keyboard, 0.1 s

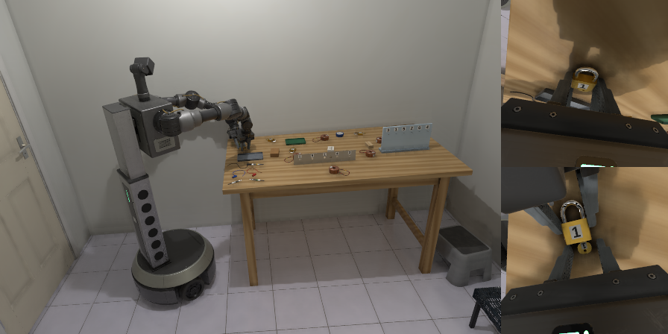R -116 974 2189, -13 97 22, 87 0 50, 40. L -144 972 2227, 26 85 -46, 87 0 50, 39. Base. Camera 989, -4 46 89, 100 8 0

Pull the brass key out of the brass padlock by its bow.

R> x39 L> x10
